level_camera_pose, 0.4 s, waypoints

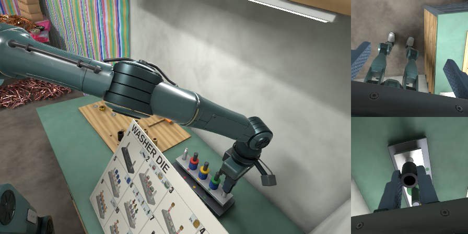R 226 519 366, 0 100 1, -75 0 -66, 23. L -684 199 700, 0 100 0, 94 0 33, 110. Base. Camera 637, 8 62 78, 99 -12 0
R556630341500600501425500434023 L329550425500600500594500533110 B500500500

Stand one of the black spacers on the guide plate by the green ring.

R556638341500600500425500434014 B500501500
